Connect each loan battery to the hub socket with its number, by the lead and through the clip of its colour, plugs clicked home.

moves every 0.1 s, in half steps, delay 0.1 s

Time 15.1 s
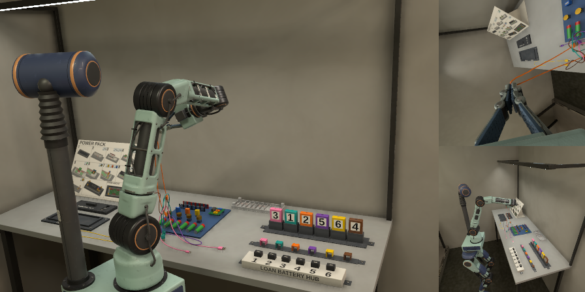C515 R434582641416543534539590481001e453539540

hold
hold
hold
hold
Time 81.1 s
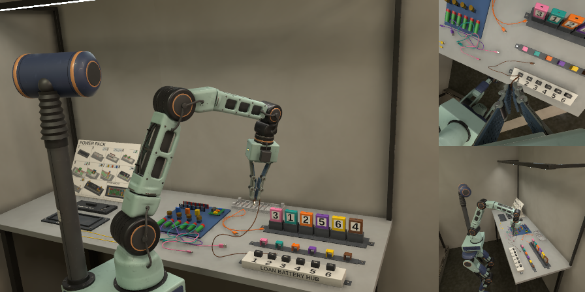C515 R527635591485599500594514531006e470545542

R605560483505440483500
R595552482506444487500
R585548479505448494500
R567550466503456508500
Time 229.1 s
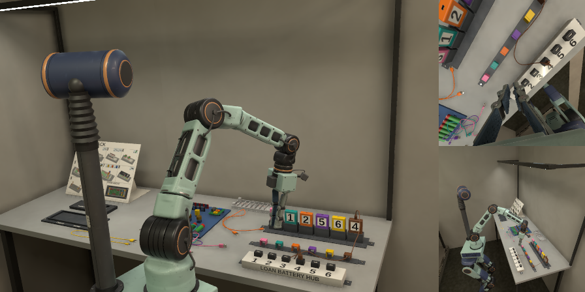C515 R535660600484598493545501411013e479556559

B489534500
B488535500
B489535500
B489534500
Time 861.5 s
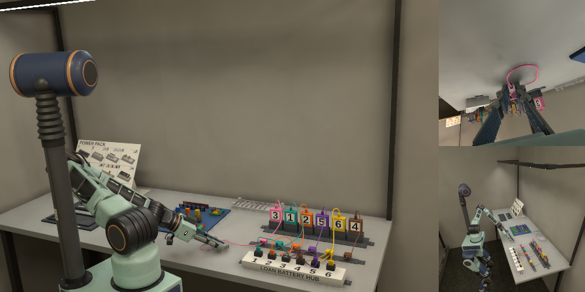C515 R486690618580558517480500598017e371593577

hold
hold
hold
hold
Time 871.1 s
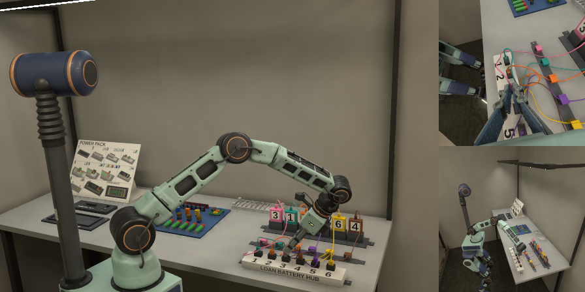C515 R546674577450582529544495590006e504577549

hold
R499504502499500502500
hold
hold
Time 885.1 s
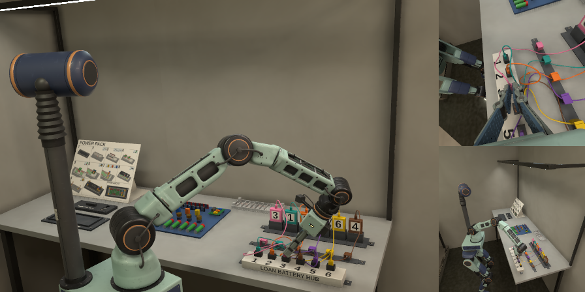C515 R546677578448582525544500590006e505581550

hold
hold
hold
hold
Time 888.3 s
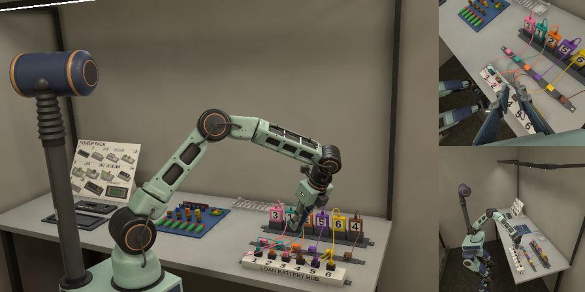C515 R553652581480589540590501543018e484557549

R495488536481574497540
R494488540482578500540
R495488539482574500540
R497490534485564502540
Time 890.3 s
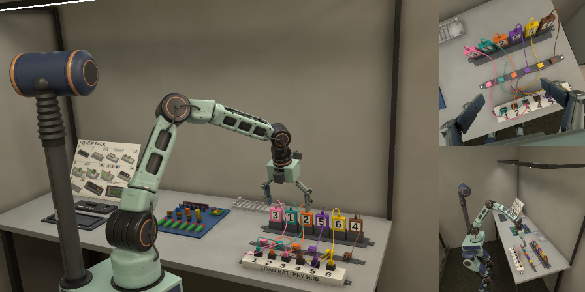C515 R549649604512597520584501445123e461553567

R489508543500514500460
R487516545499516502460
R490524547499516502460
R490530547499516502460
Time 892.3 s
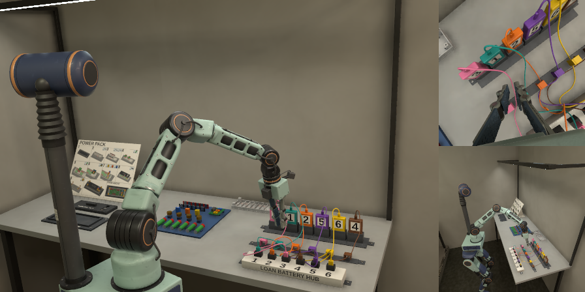C515 R545674628515598515567501426016e461570585

hold
hold
hold
hold
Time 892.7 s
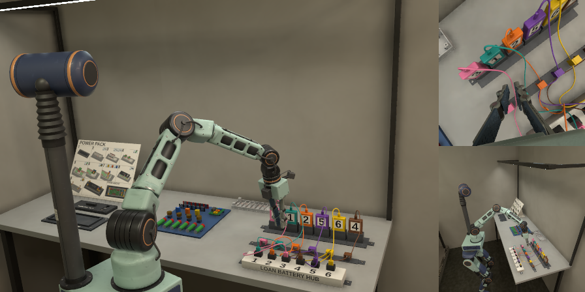C515 R545674628515598515567501426016e461570585

hold
hold
R503514503
R505530504
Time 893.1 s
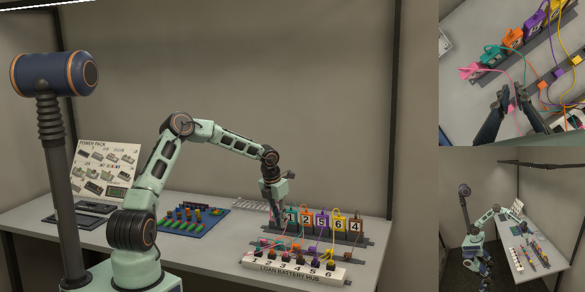C515 R545674628515598515567501426016e461571586

R508542507
R509544508500502500500
R506536505
R503522503
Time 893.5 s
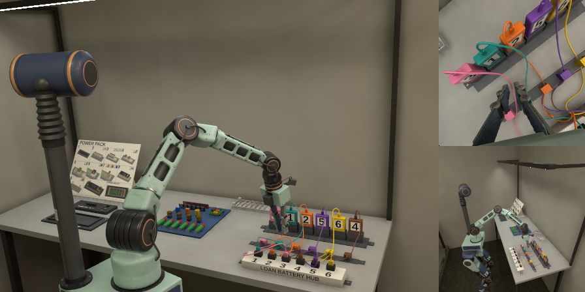C515 R546683629515598514566501425016e464576588

R502510501
R502502501
hold
R500498500500500500484
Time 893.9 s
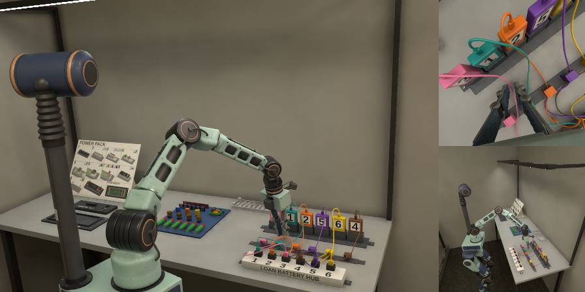C515 R547685630515598515566501425016e465577588

R500500500
hold
hold
hold
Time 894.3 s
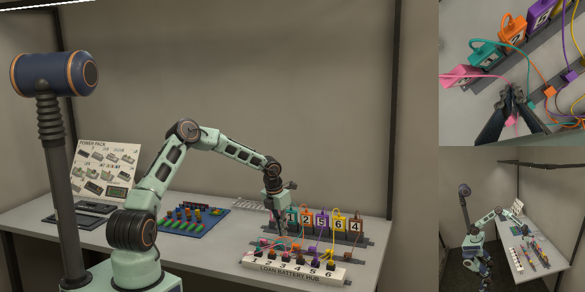C515 R547685630515598515566501425002e465577588

hold
hold
hold
hold
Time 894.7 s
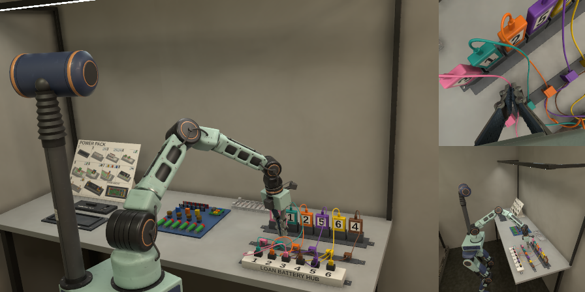C515 R547685630515598515566501425002e465577588

R499508502499498502500
R496516505496494505500
R486520509495486506500
R475516513495480506500
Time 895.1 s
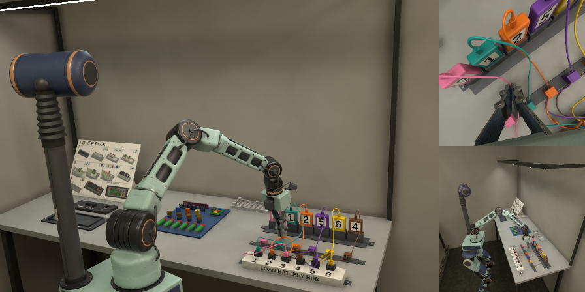C515 R546687630512598513569501427002e466579589

R470508516495474503500
R461504517495466503500
R457502518497462503500e489492501
R456500517499458502500e487488499
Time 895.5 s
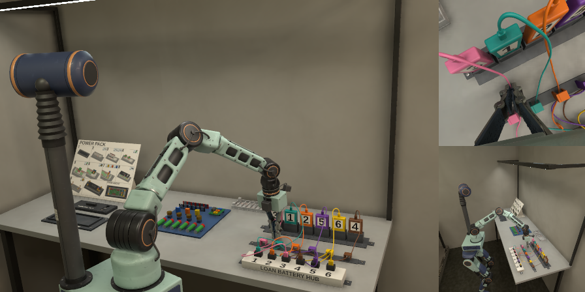C515 R539689634507599511583501444002e465579590

R454500516499456502500e490486496
R458500514499458502500
R465500512502466501500
R475500507500474500500
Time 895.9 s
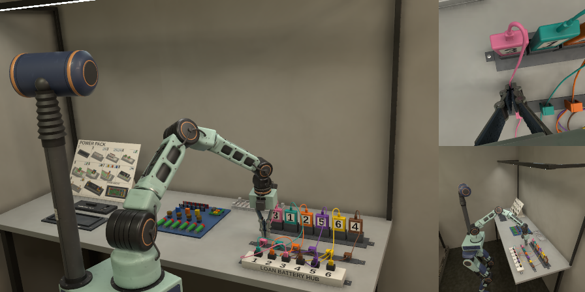C515 R529689637502599512596501473002e463576588

R486500504500486500500
hold
hold
hold
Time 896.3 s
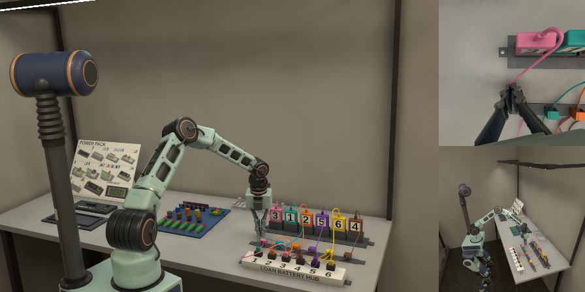C515 R527689638501599513598501482002e463575588

hold
hold
hold
hold
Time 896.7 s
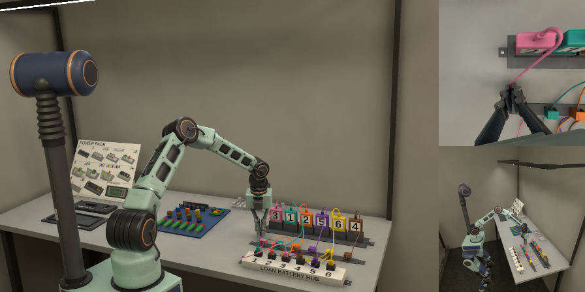C515 R527689638501599513598501482002e463575588

hold
hold
hold
hold
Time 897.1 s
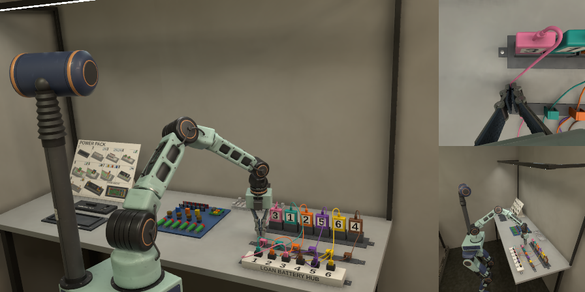C515 R527689638501599513598501482002e463575588

hold
hold
hold
hold
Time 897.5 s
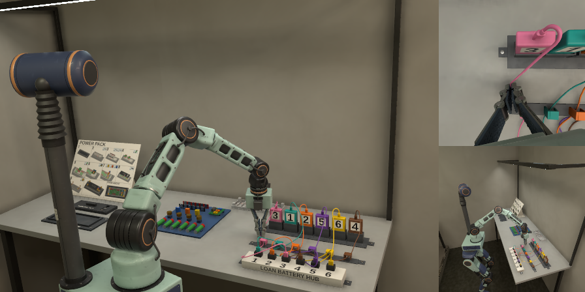C515 R527689638501599513598501482002e463575588

R505498497500506500500
R512496492500514500500
R515494486500522500500
R517492480500526500500
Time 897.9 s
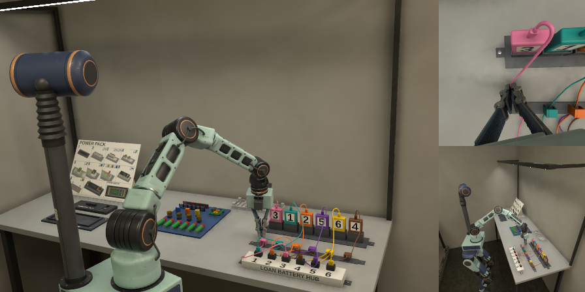C515 R528688637502599513597501475002e463575588

R513488479500524500500
R507488477499520502500
R502490480499516502500
R499494486500510500500
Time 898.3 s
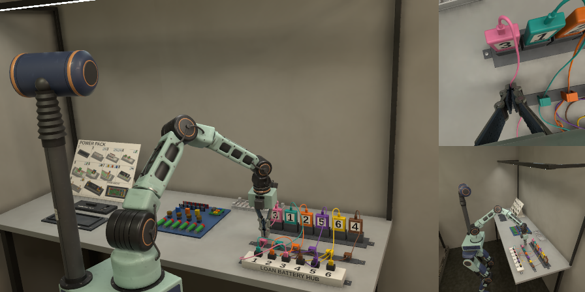C515 R531686632504599512591501458002e462573587

hold
R501498498
R501500498
hold
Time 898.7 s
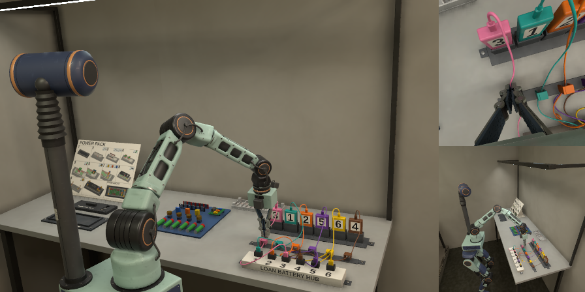C515 R531685631504599512590501455002e461572586

hold
hold
hold
hold
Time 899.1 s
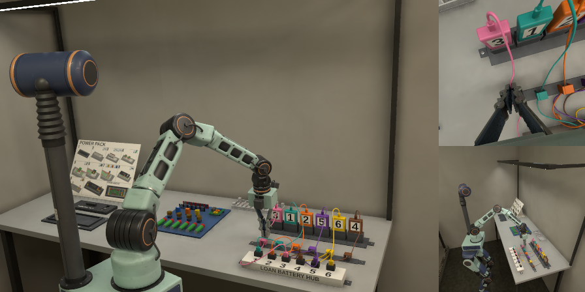C515 R531685630504599512590501456002e461572586

hold
hold
hold
hold
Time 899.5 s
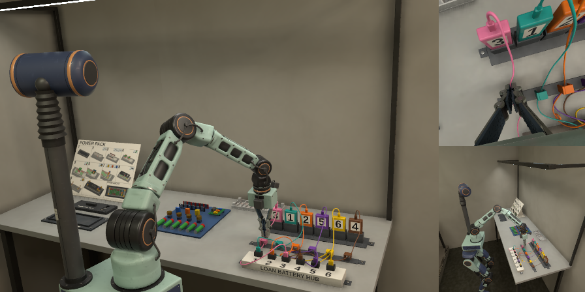C515 R531685630504599512590501456002e461572586

hold
hold
hold
hold
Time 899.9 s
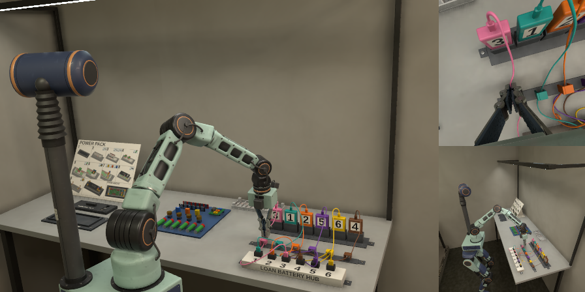C515 R531685630504599512590501456002e461572586

hold
hold
hold
hold
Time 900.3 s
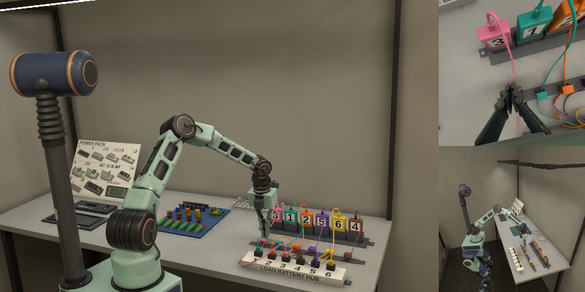C515 R531685630504599512590501456002e461572586

hold
R500500500500500500513
hold
hold
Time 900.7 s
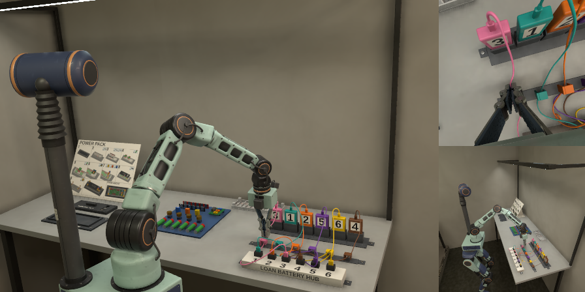C515 R531685630504599512590501456007e461572586

hold
R500498500
R500492500
R498480499
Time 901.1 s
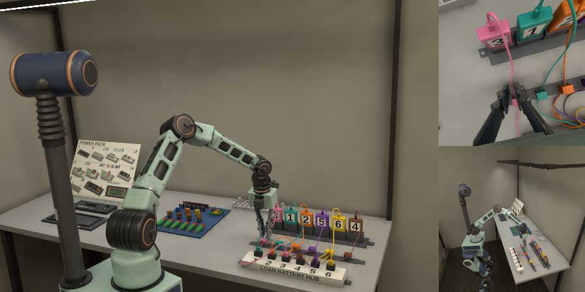C515 R531685630504599512590501456015e461571586

R498466499501500498500
R498454496e483476486
R501442490504500498500e482470481
R503434484505500497500
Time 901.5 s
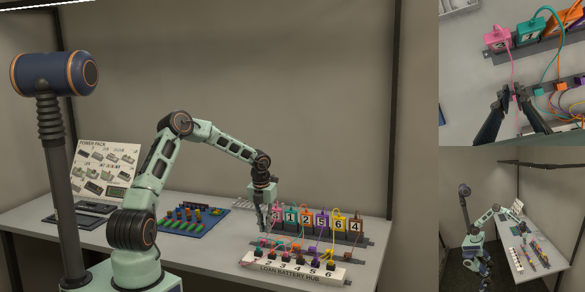C515 R530677630505599513590501456015e458566583

R504426474508500497500
R509422465508500497540
R514428457508500497540
R518440449508500497540
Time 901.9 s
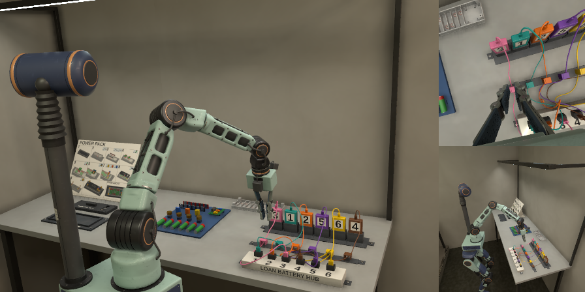C515 R532660623508598519590501456018e455555572

R524454439508500497540
R528462432507500495540
R528468434505500497540
R523474443504500498540
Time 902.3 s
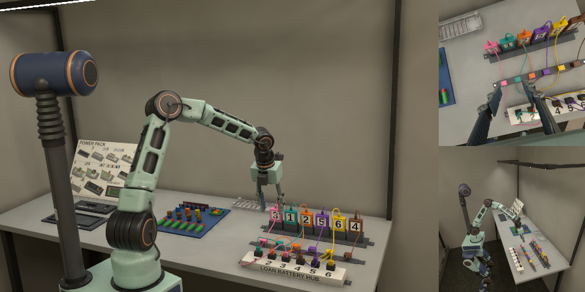C515 R537651610512596525590501456070e455548561

R517484459503500500540e502492483
R510492479501500498540
R504498493500500500532
hold
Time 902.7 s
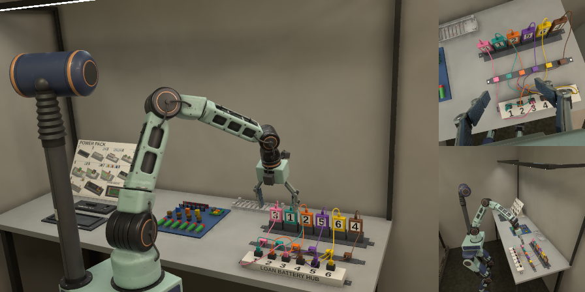C515 R540647602512595528590501456127e455546558

hold
hold
hold
hold
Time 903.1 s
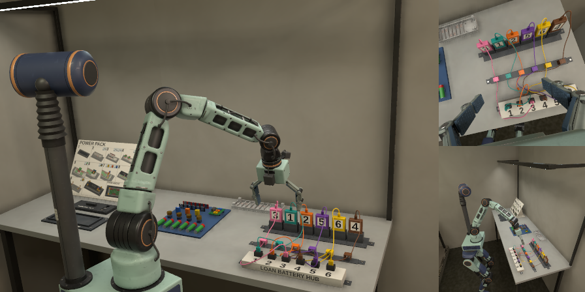C515 R540647602512595528590502456138e455546558

hold
hold
hold
hold
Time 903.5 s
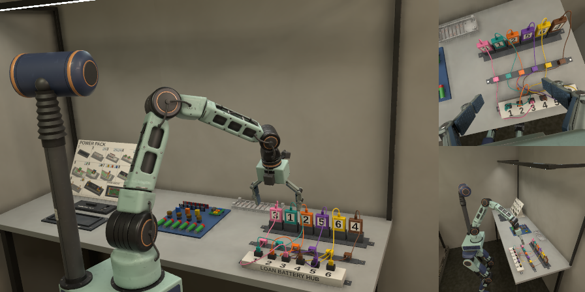C515 R540647602512595528590502456138e455546558

hold
hold
hold
hold
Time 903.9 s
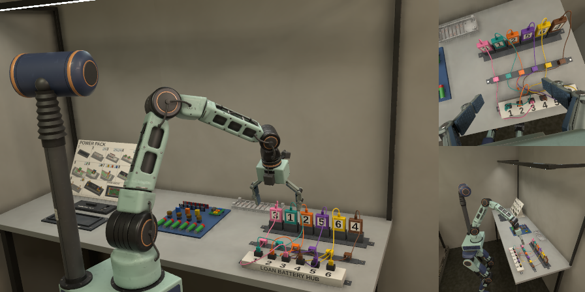C515 R540647602512595528590502456138e455546558

hold
hold
hold
hold
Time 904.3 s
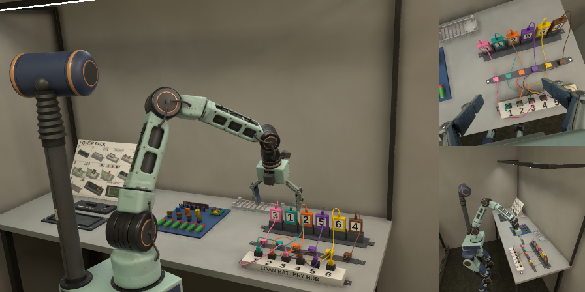C515 R540647602512595528590502456138e455546558

hold
hold
hold
hold
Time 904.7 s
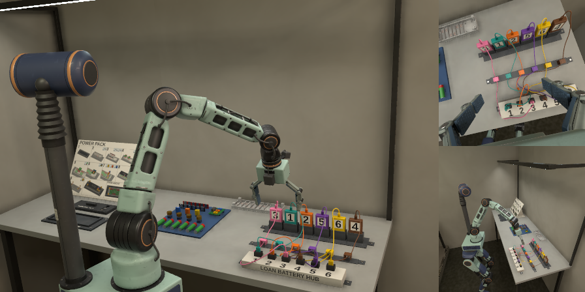C515 R540647602512595528590502456138e455546558

hold
hold
hold
hold
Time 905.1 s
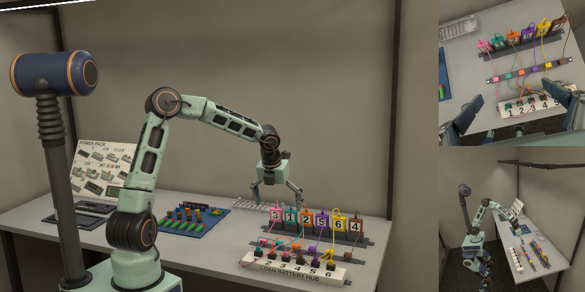C515 R540647602512595528590502456138e455546558

hold
hold
hold
hold
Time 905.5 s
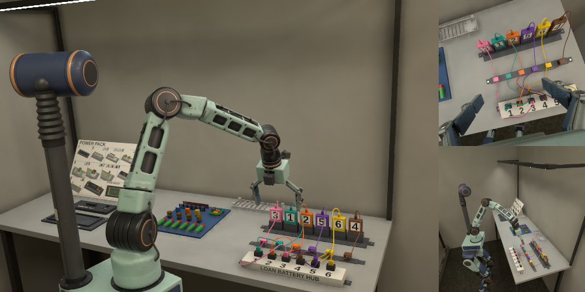C515 R540647602512595528590502456138e455546558

hold
hold
hold
hold
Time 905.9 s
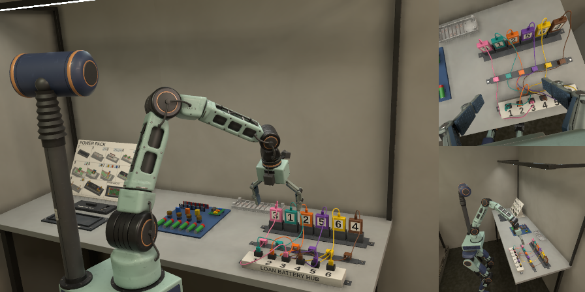C515 R540647602512595528590502456138e455546558

hold
hold
hold
hold
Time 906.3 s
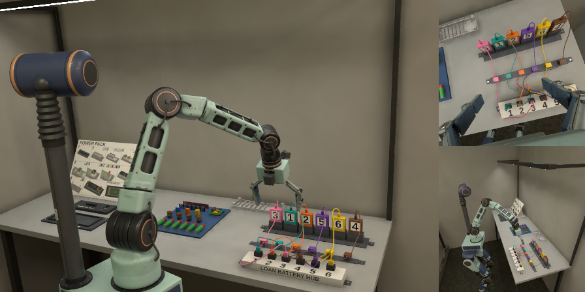C515 R540647602512595528590502456138e455546558

hold
hold
hold
hold
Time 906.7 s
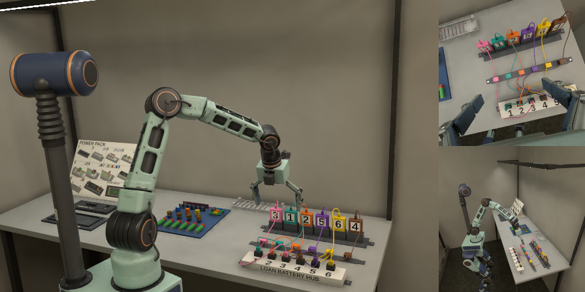C515 R540647602512595528590502456138e455546558

hold
hold
hold
hold
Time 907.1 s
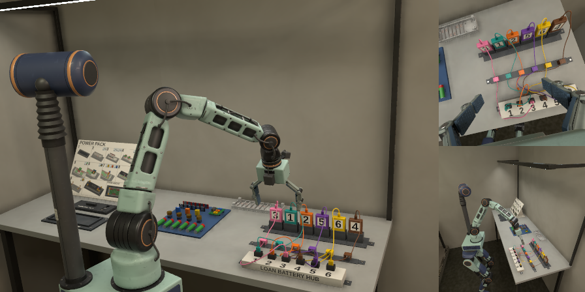C515 R540647602512595528590502456138e455546558

hold
hold
hold
hold
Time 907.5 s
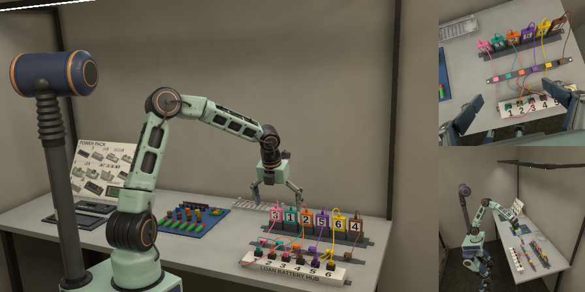C515 R540647602512595528590502456138e455546558

hold
hold
hold
hold
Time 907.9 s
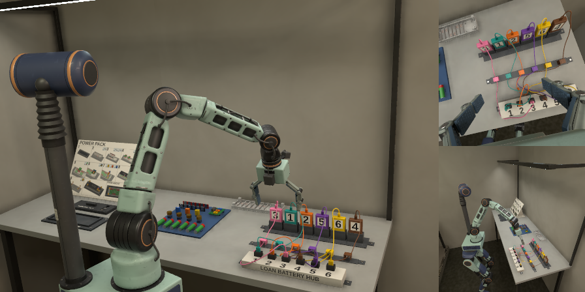C515 R540647602512595528590502456138e455546558

hold
hold
hold
hold
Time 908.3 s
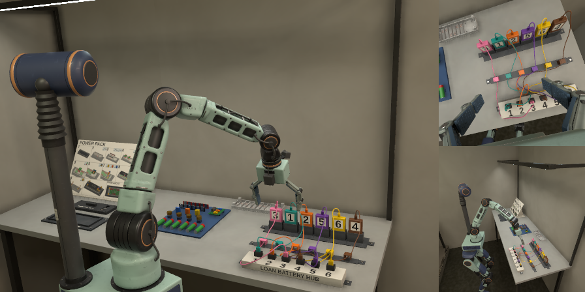C515 R540647602512595528590502456138e455546558

hold
hold
hold
hold
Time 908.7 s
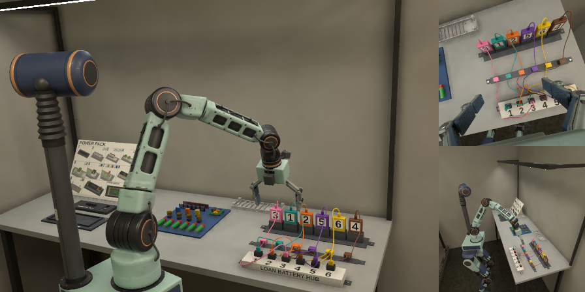C515 R540647602512595528590502456138e455546558

hold
hold
hold
hold
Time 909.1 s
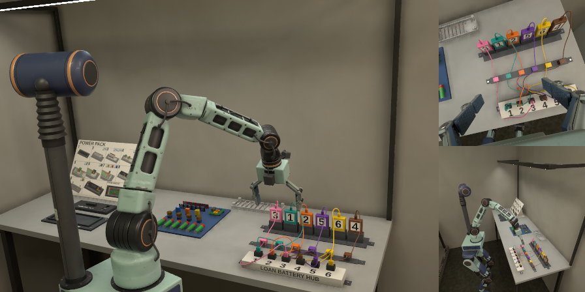C515 R540647602512595528590502456138e455546558

done
